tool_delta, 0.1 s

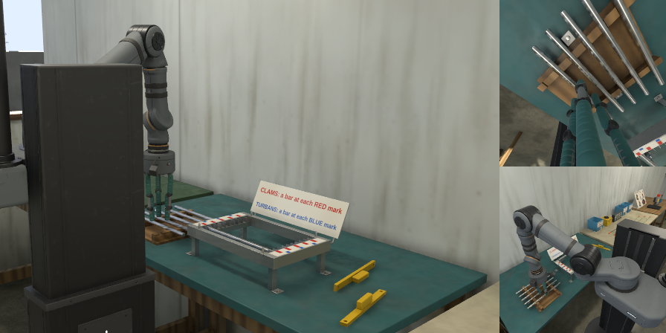R -270 520 1748, 0 100 0, 74 0 68, 37. Base. Camera 580, 0 20 98, 100 -2 0

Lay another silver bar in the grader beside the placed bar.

R500500517500501499500 B500500500
